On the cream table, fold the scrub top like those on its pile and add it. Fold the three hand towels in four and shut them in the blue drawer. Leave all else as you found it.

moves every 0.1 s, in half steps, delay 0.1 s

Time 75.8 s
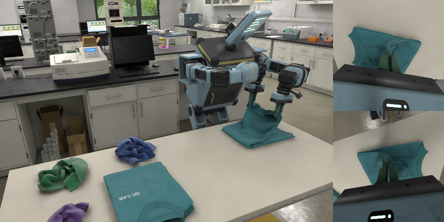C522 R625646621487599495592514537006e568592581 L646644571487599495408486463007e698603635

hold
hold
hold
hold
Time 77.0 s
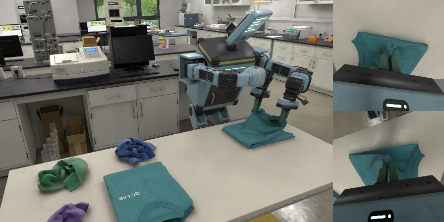C522 R634656624480598492591521536006e579596586 L655654574480598492409479464007e707610642

R521534509496500506500 L521534509497500508500
R521534509498500505500 L521534509497500508500
R521534509499500507500 L521534509497500508500
R521534509497500508500 L521534509497500508500
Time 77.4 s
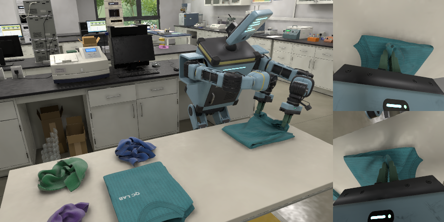C522 R639663625475596491590527536006e586600590 L660662576475596490410473464007e711615647

R518536508496500506500 L518536508496500506500
R516538508496500506500 L516536506496500506500
R516538506498500505500 L516536506499500507500e512514519
R516534506498500505500 L516534506499498507500
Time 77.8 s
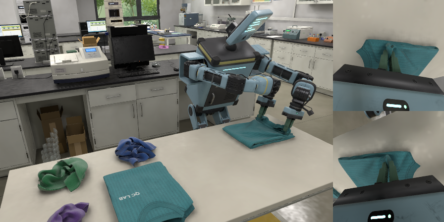C522 R643671627470595488588532535006e592605596 L663670577470595488412468465007e714620652

R510520502 L510522504
R503506501499500503500 L503508501498500501500
hold
R500500500500500500500 L500500500
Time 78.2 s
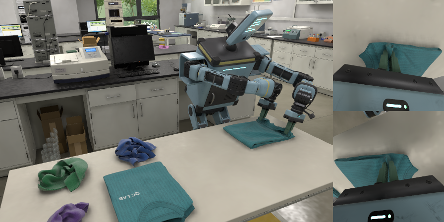C522 R645675628468594487587535535006e595608599 L665673578468594487413466465007e716622655

hold
R503502501499500498518 L503500501502500499517
R505502502501500497500e500494500 L505500502501500497500
R508502503502500495500 L508502503502500495500
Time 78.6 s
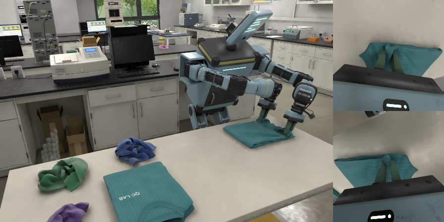C522 R645675628469594487588534535020e595608599 L666674578469594488412466465023e716622654

R510502504505500491500 L510504504503500492500
R514504507505500487500 L513506505505500487500
R518504508506500484500 L518504506506500484500
R520502507506500484500 L520502507506500484500
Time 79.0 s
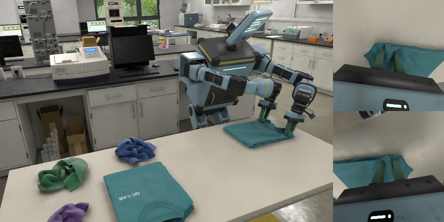C522 R648676629476597490590526536024e594607598 L668674579476597491410474464024e715621654

R520502507508500482500 L521502509508500482500
R524502510508500482500 L524502510508500482500
R526500511506500482500 L526500511506500482500
R529498512506500484500 L531500513506500482500
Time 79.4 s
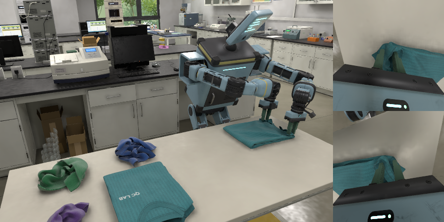C522 R653676631489599496592512537024e592609596 L673675581489599495408488463024e715618652

R529500512508500484500 L531500513508500484500
R524482510507500486500 L525480509507500486500
R516442506503500492500e500468494 L513442505
R496416500e495448487 L495416498
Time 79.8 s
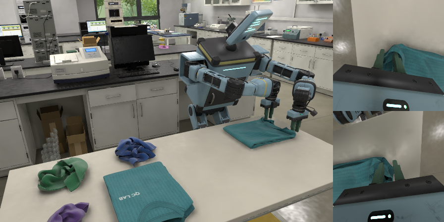C522 R658673633499600500593500537024e591610596 L679671583500600500407500463024e715615651

R468414490 L469416487
R448420478 L448422478
R442424474500500500500 L442424474
R443426476 L444424475e464456461
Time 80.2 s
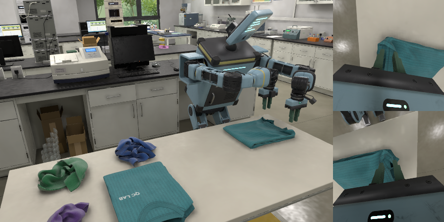C522 R651655630500600500593500537024e586600590 L671654580500600500407500463024e713607647

R443424476 L443424478
R453438481 L454438482
R475470491 L476468488
hold
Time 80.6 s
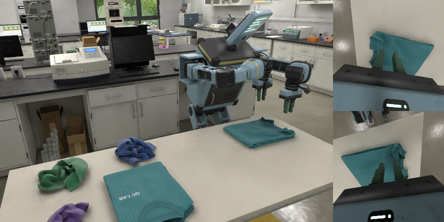C522 R640641626501600500593499537024e575593584 L660639576500600500407500463024e704599639

hold
R502500499
hold
hold
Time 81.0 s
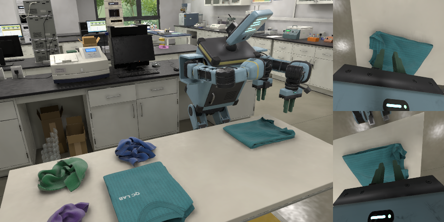C522 R640641626500600500593500537024e575592584 L661639576499600500407500463024e704598638

hold
R499500498 L500500500
hold
hold
hold
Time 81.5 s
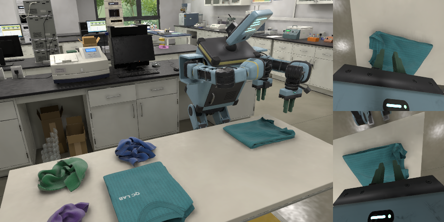C522 R640641626500600500593500537024e575592584 L661639576499600500407499463024e704598638

hold
B500497500
B500491500
B500485500
L495500498 B501479499
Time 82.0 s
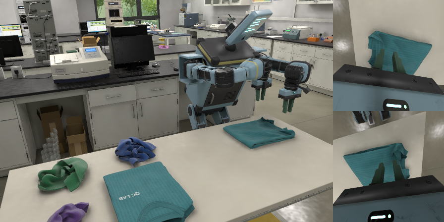C522 R638641625500600500593500537024e573592583 L659639575499600500407499463024e702598638

B501474499
B501470499
B501467499
L498500501 B500465499
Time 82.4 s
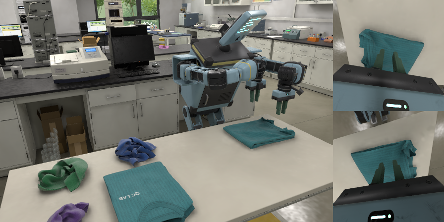C522 R627641620500600500593500537024e563592579 L647639570499600500407499463024e692598633

B500465499
B501467499
B501470499
R503500501 B501474499
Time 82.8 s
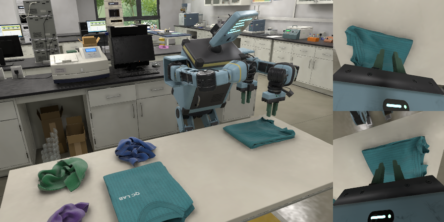C522 R612641614500600500593500536024e549592573 L633639564500600500407500464024e678598627

B500479500
B500484500
B500490500
hold
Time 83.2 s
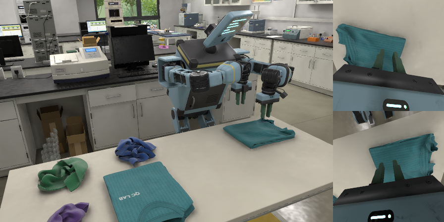C522 R604640611500600500593500536024e540592569 L625639561500600500407500464024e669598623

hold
hold
hold
hold
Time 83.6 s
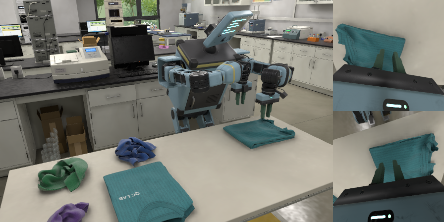C522 R605641611500600500593500536024e539592569 L625639561499600500407499464024e668598623

hold
hold
R497506499500500500538 L497506499500500500538
R480534489 L477534497
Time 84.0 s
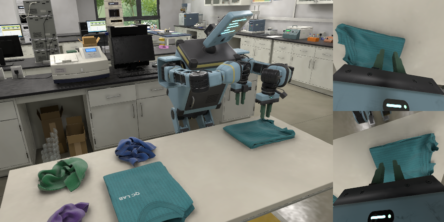C522 R604641611500600500593500536024e539592569 L625639561499600500407499464024e668598623

R460564477 L456566494
R452580472 L444582491
R452580472 L444580491
R453580474 L445580493
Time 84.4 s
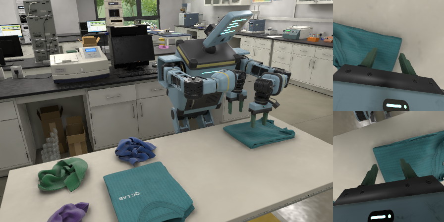C522 R596654606500600500593500536062e532599566 L615653559500600500407500464062e664605620

R456574477e450534488 L449576493
R470546486 L468548496
R490516496
hold
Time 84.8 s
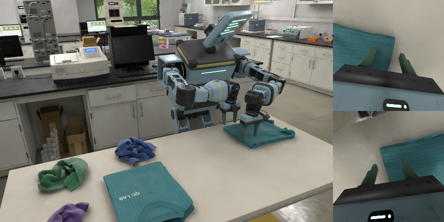C522 R588667602500600501593500536062e521607563 L607666558500600501407500464062e656613617

hold
hold
hold
hold
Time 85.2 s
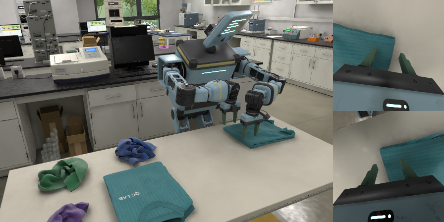C522 R588667602500600500593500536062e521607563 L607666558500600500407500464062e656613617

R503498501 L500500500
hold
hold
hold
R499522498502500490492 L503520501502500490492
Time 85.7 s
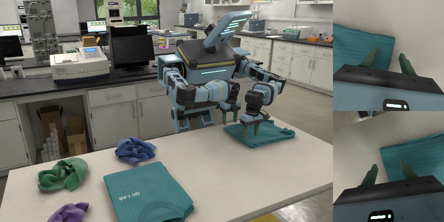C522 R589667602500600500593500536062e522607563 L607666558500600500407500464062e656613617

R499542498506500482500 L505540502508500482500
R497550499509500479494 L503548501511500478493e461504484
R500546500509500479500 L503544501509500479500
R501536502505500487500 L503532501503500486500
